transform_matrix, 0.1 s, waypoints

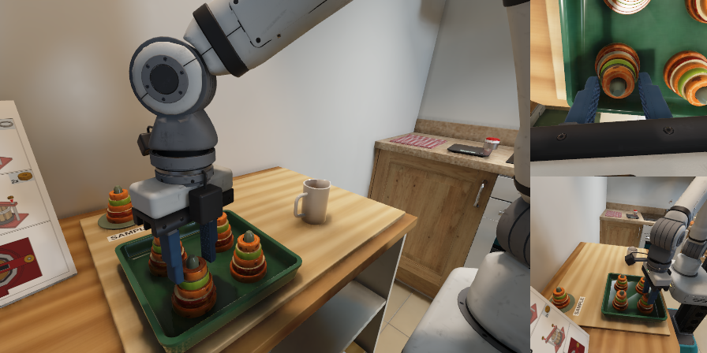R 382 385 83, -1 0 -100, 19 -98 0, 42. Base. Camera 120 501 306, 69 -63 -34, -66 -75 4
matrix: 0.982 0.191 -0.010 0.382 0.191 -0.982 -0.004 0.385 -0.011 0.002 -1.000 0.083; gripper: 0.042
base: 0.000 0.000 0.000

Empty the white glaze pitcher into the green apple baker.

matrix: 0.935 0.351 -0.054 0.384 0.347 -0.936 -0.061 0.379 -0.072 0.038 -0.997 0.120
base: -0.001 0.000 0.001
